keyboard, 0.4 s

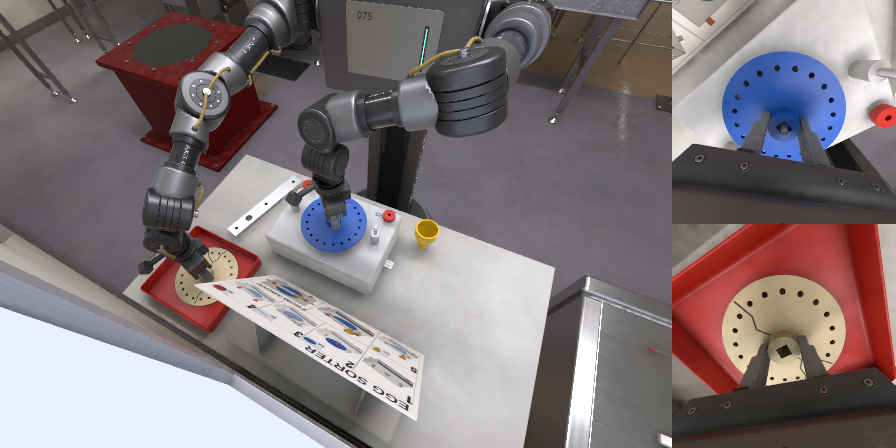R -397 759 351, 0 100 0, -74 0 68, 39. L -47 660 446, 0 100 0, -26 0 97, 39. Base. Camera 787, -5 84 54, 100 6 0

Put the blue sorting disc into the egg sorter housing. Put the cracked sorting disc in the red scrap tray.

R> x8 L> f5 x9
